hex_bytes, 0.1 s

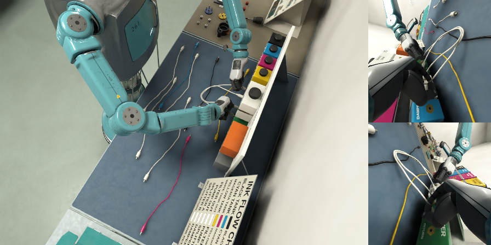R 249 1034 543, 54 84 -6, 41 -20 89, 0, tips 18 36 106, 19 54 108, 7 43 66. L 309 1033 670, 41 85 -33, 43 13 89, 0, tips 18 -36 106, 19 -54 108, 6 -44 67. Base. Camera 1088, 5 90 43, 100 -6 0

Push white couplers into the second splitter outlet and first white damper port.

7F07FC80B800800800FF27FE8147F38027EA7F08008008007F1808807800800800FEA8027EC7F88018137F98008007F4800800800
